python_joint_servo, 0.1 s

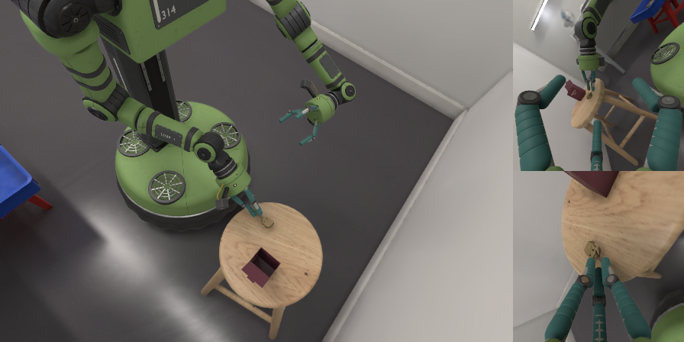R joints -16 -3 -19 100 -30 -40 -120, 449 -99 478, 76 0 -65, -33 -86 -38, 11. L joints 22 29 -31 44 122 -100 33, 374 155 551, -21 -98 -7, -89 22 -41, 102. Torso joints 513. Camera 590 -385 1270, -25 43 -87, 77 63 9
right.servo_j([-0.277, -0.052, -0.334, 1.748, -0.525, -0.696, -2.100])
right.gripper.move(0.011)
left.servo_j([0.386, 0.512, -0.539, 0.770, 2.126, -1.750, 0.581])
left.gripper.move(0.102)
torso.move(0.513)

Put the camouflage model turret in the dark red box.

right.servo_j([-0.270, -0.054, -0.329, 1.713, -0.535, -0.670, -2.086])
left.servo_j([0.386, 0.512, -0.539, 0.769, 2.126, -1.751, 0.581])
